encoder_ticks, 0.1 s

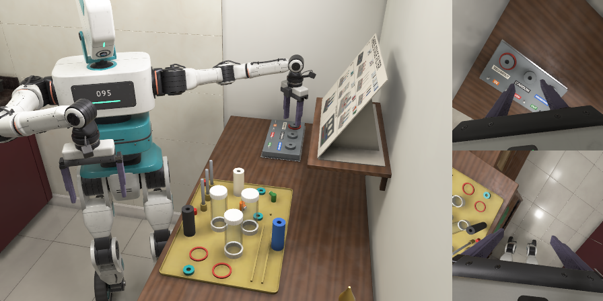R joints 95 7 -75 69 -91 107 -117, 508 -15 252, 0 0 -100, 0 -100 0, 128. L joints 110 137 -85 70 69 -102 42, -69 751 117, -1 1 -100, 93 36 -1, 69. Torso joints 387. Base. Camera 1506 185 985, -84 14 -53, 18 98 -1
3131,2130,1198,2837,1015,3263,714,128,3295,3609,1078,2848,2838,892,2522,69,387,0,0,2048

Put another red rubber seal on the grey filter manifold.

3130,2131,1198,2839,1014,3262,714,128,3245,3622,1051,2969,2923,906,2646,78,388,0,0,2048
